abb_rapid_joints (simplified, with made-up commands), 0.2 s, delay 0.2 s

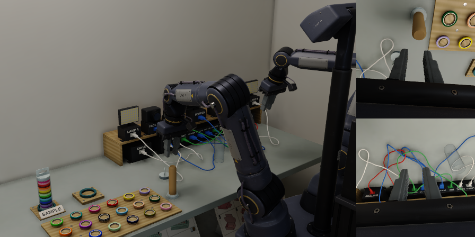R joints -26 -2 -5 100 -26 73 24, 406 -200 1049, 31 0 -95, 0 100 0, 22. L joints 5 6 10 101 -23 68 9, 426 262 967, 15 0 -99, 4 100 0, 24. Torso joints 398. Base. Camera -702 1105 1593, 74 -58 -34, -61 -79 0
T_ROB_R: MoveAbsJ [-26.1,-2.1,-4.6,100.2,-25.8,72.9,24.1], v10, fine, tool0;
T_ROB_R: g_MoveTo 22.1;
T_ROB_L: MoveAbsJ [5.2,6.0,10.3,101.0,-23.3,67.7,9.0], v10, fine, tool0;
T_ROB_L: g_MoveTo 24.0;
Set_torso [397.9];
Set_base [0.0,0.0,0.0];

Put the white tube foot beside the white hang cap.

T_ROB_L: MoveAbsJ [5.4,4.5,9.8,102.2,-23.1,68.1,10.7], v30, fine, tool0;
T_ROB_L: g_MoveTo 56.0;
Set_base [0.2,0.0,0.0];
